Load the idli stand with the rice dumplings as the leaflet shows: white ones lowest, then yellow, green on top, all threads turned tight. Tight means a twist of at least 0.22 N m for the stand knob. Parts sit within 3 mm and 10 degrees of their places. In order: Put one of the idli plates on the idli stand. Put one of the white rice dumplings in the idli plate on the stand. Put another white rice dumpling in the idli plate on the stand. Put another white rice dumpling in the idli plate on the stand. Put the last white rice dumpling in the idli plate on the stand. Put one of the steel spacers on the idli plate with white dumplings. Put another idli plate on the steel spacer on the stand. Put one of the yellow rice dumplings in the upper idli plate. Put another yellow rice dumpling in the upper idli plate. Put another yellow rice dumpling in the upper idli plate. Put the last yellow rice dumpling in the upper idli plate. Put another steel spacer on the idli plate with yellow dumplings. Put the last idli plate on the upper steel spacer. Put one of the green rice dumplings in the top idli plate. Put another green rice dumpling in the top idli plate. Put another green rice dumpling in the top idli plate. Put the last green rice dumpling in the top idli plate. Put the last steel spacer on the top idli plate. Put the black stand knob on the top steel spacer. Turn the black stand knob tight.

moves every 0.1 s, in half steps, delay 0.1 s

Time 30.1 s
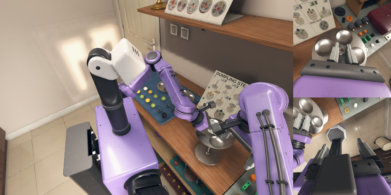C541 R557619313500600500531500405094e530589237 L568659362574567493489501401023e501603443

L498504499
L497508501498502499500
L497516501
L499520502
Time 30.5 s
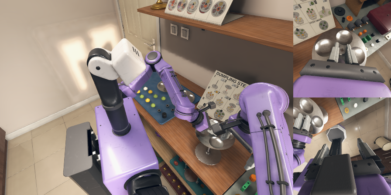C541 R557619313500600500531500405094e530589237 L568660361574567492489500401023e501604443

L500524500
L500524500
L498518499
hold
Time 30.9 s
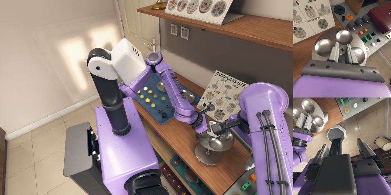C541 R557619313500600500531500405094e530589237 L568664362574567492489500401023e501605443

hold
hold
hold
L500510500
L500520500
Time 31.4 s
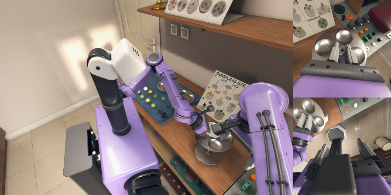C541 R557619313500600500531500405094e530589237 L568664362574567492489500401023e502606443

L500530500
L500536500
L498550499
L498566499
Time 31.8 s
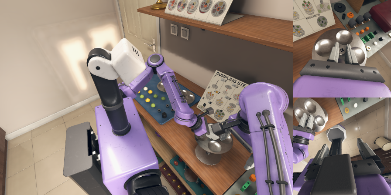C541 R557619313500600500531500405094e530589237 L568669362574566492489500401023e503608443

L498578499
L498586499
L498588499
L498588499
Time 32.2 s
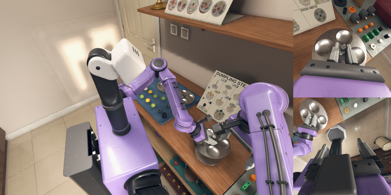C541 R557619313500600500531500405094e530589237 L568682362574566492489500401023e506614441

L498586499
L498580499
L497564501
L497546501
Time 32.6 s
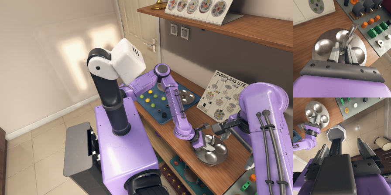C541 R557619313500600500531500405094e530589237 L569696361574566492489500401023e509622439

L497526501
hold
hold
hold
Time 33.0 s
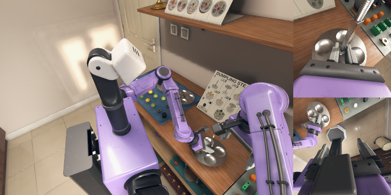C541 R557619313500600500531500405094e530589237 L568700362574566492489500401023e510625439

hold
L500498500499490502500
L499498502499480502500
L499498502500472500500
L499498502500468500500
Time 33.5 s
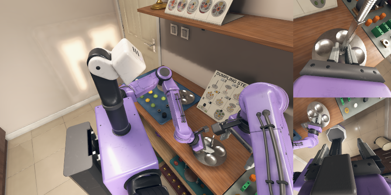C541 R557619313500600500531500405094e530589237 L568700362574567496495500400023e511625437

L499500502500470500500
L499498502500474500500
hold
hold
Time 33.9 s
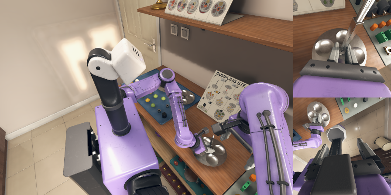C541 R557619313500600500531500405094e530589237 L568700362574567508511500401023e515625431

L500500500500506500500
L500500500500518500500
L499500497500528500500
L499500497500530500500
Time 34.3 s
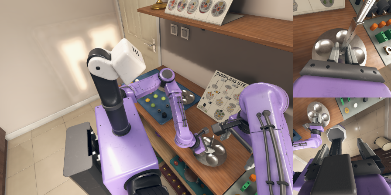C541 R557619313500600500531500405094e530589237 L568701362574567505507500400023e515625432

L498500499500522500500
L500500500
hold
L500500500500502500500
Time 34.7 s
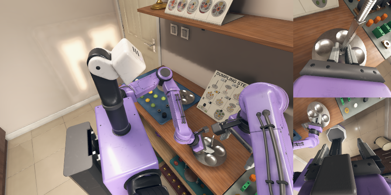C541 R557619313500600500531500405094e530589237 L568701362574567497495500400023e512625436

hold
hold
hold
L500500500500500500513
hold
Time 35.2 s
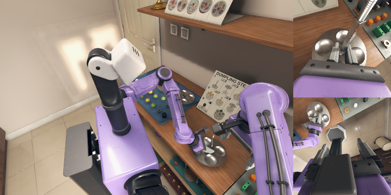C541 R557619313500600500531500405094e530589237 L568701362574567496495500400023e512626437

hold
hold
L500488500
L500468500
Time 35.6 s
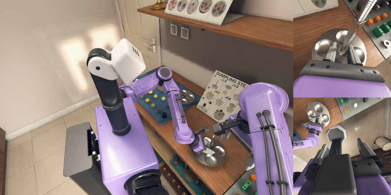C541 R557619313500600500531500405094e530589237 L568701362574567496495500400036e512626437

L500436500
L498404499
L500376500
L500360500
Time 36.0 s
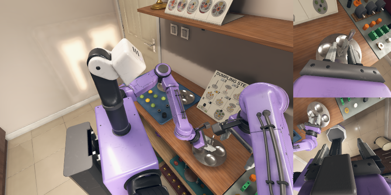C541 R557619313500600500531500405094e530589237 L568690362574567496495500400036e510621438

L499354502
L498352506
L494376530499502502503
L489416572499506504500
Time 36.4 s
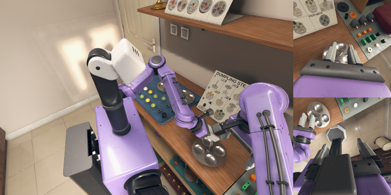C541 R557619313500600500531500405094e530589237 L568667362574567496495500400037e505609441

L483458612501508506500
L481484637502510508500
L477498647502510508503
L477500647502510508500
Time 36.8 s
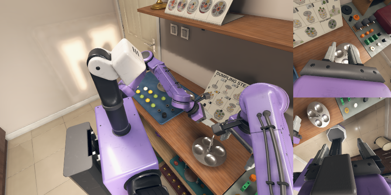C541 R557619313500600500531500405094e530589237 L566659379572569493490500400042e490607454

L476502644502510508500
L478502645502510508500
L478502645502510508504
L477502647502510508500
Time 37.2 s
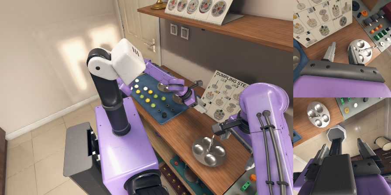C541 R557619313500600500531500405094e530589237 L562659403568573490484501401046e467614467

L472504646502510508500
L468508645502512508500
L460510642503512509504
L454514641503512509500
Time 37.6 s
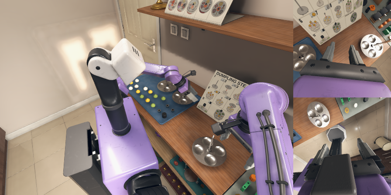C541 R557619313500600500531500405094e530589237 L557660427564576486478500402050e448622470

L449518637502512511500
L443522636502512511500
L436526631503512509500
L430530629503512509500
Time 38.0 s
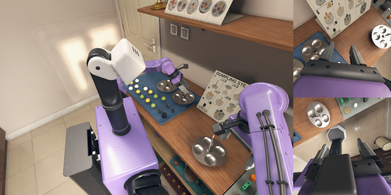C541 R557619313500600500531500405094e530589237 L549663449558579483472500404050e435629469

L424534625503512509500
L417538620503512509500
L412540617506510509500
L407544611506510509500e456516482
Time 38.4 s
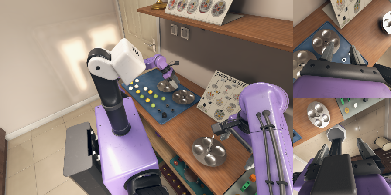C541 R557619313500600500531500405094e530589237 L537668470554582480465500406050e426635466

L402546607506510509500
L398548602505512511500
L396550598505512511500
L394552594505512511500
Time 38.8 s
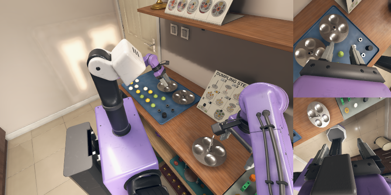C541 R557619313500600500531500405094e530589237 L521676487549585479460500409050e419638463

L390554592505510511500
L390554592506510509500
L389554591506510509500
L389554591505510511500
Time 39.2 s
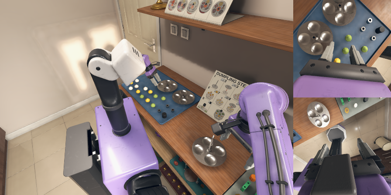C541 R557619313500600500531500405094e530589237 L503684502544587478454501411050e415639461

L393554589503510509500
L397556587503510509500
L413554574504510508500
L436552553
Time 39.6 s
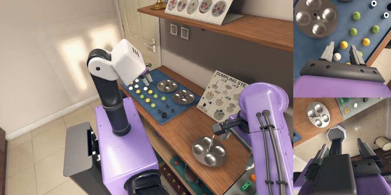C541 R557619313500600500531500405094e530589237 L486693516538589477449500414050e415638461

L461542532
hold
L494512505
hold
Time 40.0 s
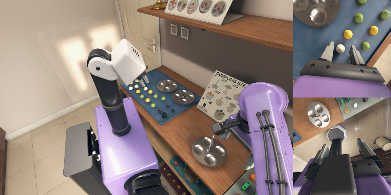C541 R557619313500600500531500405094e530589237 L479700521536590477447500415050e417638462

hold
hold
L500514500
L499530502501500503500
L499542502
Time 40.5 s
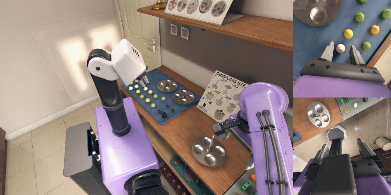C541 R557619313500600500531500405094e530589237 L479701522536590478447500415050e417638462

L499546502
L500546500
L500540500
L500528500
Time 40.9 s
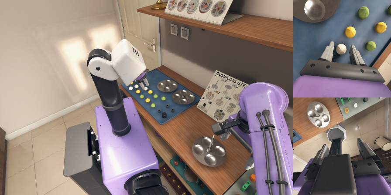C541 R557619313500600500531500405094e530589237 L479708522535591477447499415050e419638463

hold
hold
L500500500501500498497
hold
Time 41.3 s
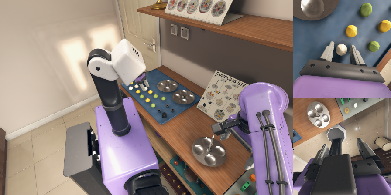C541 R557619313500600500531500405094e530589237 L479711522535591478447500415049e420639463

L500500500500500500497
hold
L500500500500500500497
hold
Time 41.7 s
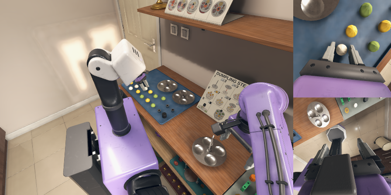C541 R557619313500600500531500405094e530589237 L479711522535591478447500415041e420639463

L500498500500500500497
hold
L500498500500500500497
L500500500
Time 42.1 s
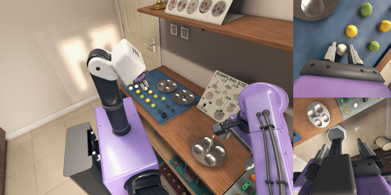C541 R557619313500600500531500405094e530589237 L479711522535591478447500415036e420639463

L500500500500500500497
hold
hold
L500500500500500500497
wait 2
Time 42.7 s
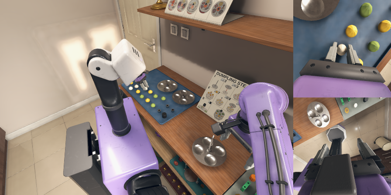C541 R557619313500600500531500405094e530589237 L479711522535591478447500415033e420639463

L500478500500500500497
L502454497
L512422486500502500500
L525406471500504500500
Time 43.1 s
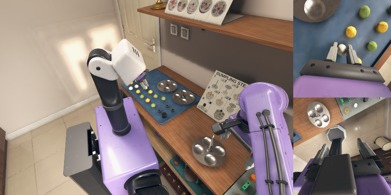C541 R557619313500600500531500405094e530589237 L479707522536591478447500415031e419639463

L549416444500510500500
L573440419500514500508
L592466398500518500500e496492499
L599480391500520500500e505494503
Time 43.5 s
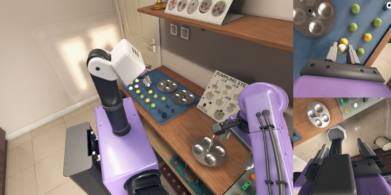C541 R557619313500600500531500405094e530589237 L487695513534591476443500418031e416638461

L602486388498520499508e514494507
L600488387498520499500e521492512
L600488387498518499500e530492516
L599490384498518499508
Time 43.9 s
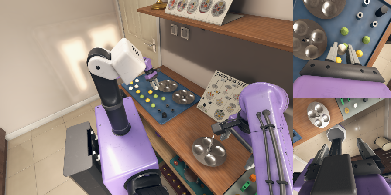C541 R557619313500600500531500405094e530589237 L504692495531591473434500425031e417637462

L598490383498518499500
L596490382498520499500
L592492381500520500508
L588492379500520500500
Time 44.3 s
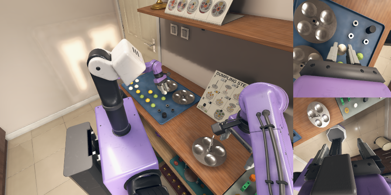C541 R557619313500600500531500405094e530589237 L520691476528591469426500432030e424636465

L584494375500518500500
L581492371498518499500
L577494371498518499508
L574494369498520499500
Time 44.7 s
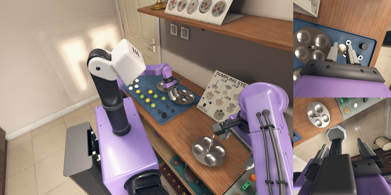C541 R557619313500600500531500405094e530589237 L533690456524591467420500440029e435632469

L570496366498520499500
L567496364498518499500
L564498362498518499500
L559498361498518499500
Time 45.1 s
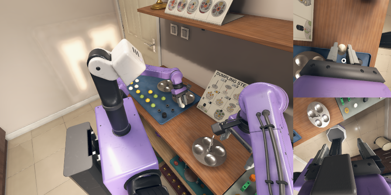C541 R557619313500600500531500405094e530589237 L545689435521591464414499449029e450626470

L558498360501518498500e609484483
L554498358501518498500
L553500357498518499500
L552500358498518499500
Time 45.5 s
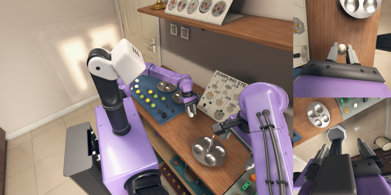C541 R557619313500600500531500405094e530589237 L554689412517591463409500459029e468623468

L552500358498518499500
L552500358498520499500
L549504362498518499500
L546508369498518499500
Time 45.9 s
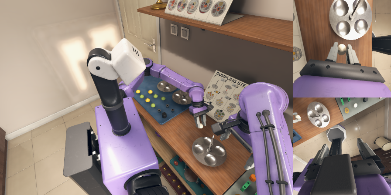C541 R557619313500600500531500405094e530589237 L562689390512591461405499469029e486621460

L536520398499512497500
L524532434499508497500
L513528467
hold
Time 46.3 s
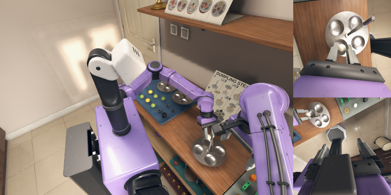C541 R557619313500600500531500405094e530589237 L568692374510591460403500475029e500622450

hold
L500502500
hold
hold
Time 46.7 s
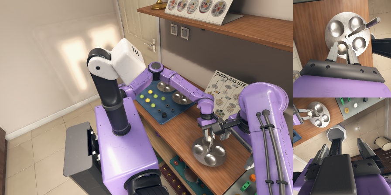C541 R557619313500600500531500405094e530589237 L568694373510591459403500476029e501624449

L502516501
L502530501
L500542500
L500542500
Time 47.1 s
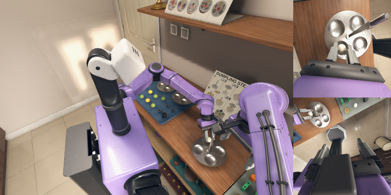C541 R557619313500600500531500405094e530589237 L568696373510591459403500476029e502624449

L500534500
L500524500500500500514
hold
hold
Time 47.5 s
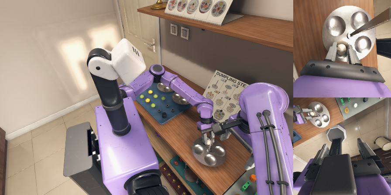C541 R557619313500600500531500405094e530589237 L568702373510591459403500476043e502627449

hold
L500498500
L500482500
L501462503
L496436512500496500500
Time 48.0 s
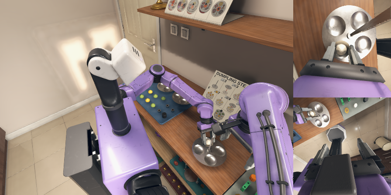C541 R557619313500600500531500405094e530589237 L568701373510591459403500476043e502627448

L491424528500492500505
L484434555497480501500
L477456579496468499504
L473480596496460499500
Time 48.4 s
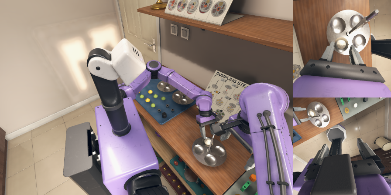C541 R557619313500600500531500405094e530589237 L567690378513591460405500469052e498622452

L473494603496456499500
L471502609496454499500
L469504615497454498500
L468506617498458499500
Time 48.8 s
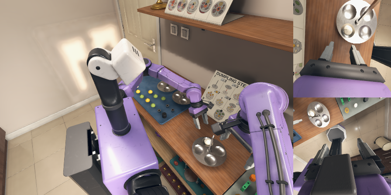C541 R557619313500600500531500405094e530589237 L562689395524589462415500447052e484622462

L468508614498462499500
L473508596498470499500
L480506571498478499500
L488504543500488500500
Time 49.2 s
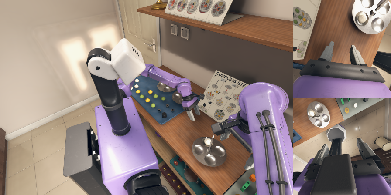C541 R557619313500600500531500405094e530589237 L557690413532588466428500431052e468624468

hold
hold
hold
hold
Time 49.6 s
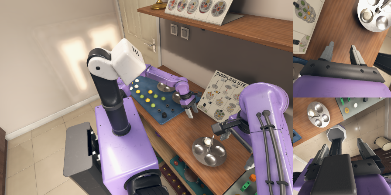C541 R557619313500600500531500405094e530589237 L556690417534588468431500428052e463624469

B500500501
B500500510
B500500527
L499500502 B500500546
R498500506 L497502505 B500500558
